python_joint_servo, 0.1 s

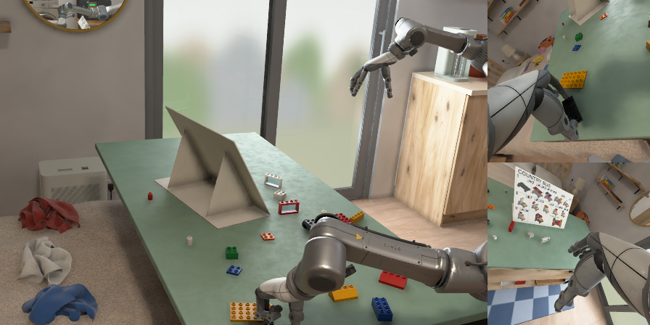R joints 66 108 -49 105 -80 68 -160, 495 -443 335, 0 0 -100, 100 0 0, 104, tips 9 -10 133, 25 112 135, 7 113 135, -11 113 131. L joints 47 51 -16 56 78 -76 -44, 723 516 37, 0 0 -100, -76 65 0, 33, tips 14 -17 127, 16 -84 128, 7 -47 74, -11 -45 66. Torso joints 642. Base. Camera 704 1485 749, 11 -93 -34, -99 -13 6
right.servo_j([1.154, 1.885, -0.852, 1.834, -1.401, 1.180, -2.784])
right.gripper.move(0.104)
right.move_thumb(0.009, -0.010, 0.133)
right.move_index(0.025, 0.112, 0.135)
right.move_middle(0.007, 0.113, 0.135)
right.move_ring(-0.011, 0.113, 0.131)
left.servo_j([0.814, 0.893, -0.280, 0.979, 1.369, -1.320, -0.776])
left.gripper.move(0.033)
left.move_thumb(0.014, -0.017, 0.127)
left.move_index(0.016, -0.084, 0.128)
left.move_middle(0.007, -0.047, 0.074)
left.move_ring(-0.011, -0.045, 0.066)
torso.move(0.642)
base.move(0.000, 0.000, 0.000)

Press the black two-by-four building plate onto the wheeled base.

left.servo_j([0.819, 0.899, -0.278, 0.988, 1.371, -1.331, -0.767])
left.gripper.move(0.018)
left.move_thumb(0.014, -0.026, 0.125)
left.move_index(0.017, -0.076, 0.126)
left.move_middle(0.007, -0.047, 0.073)
left.move_ring(-0.011, -0.045, 0.064)
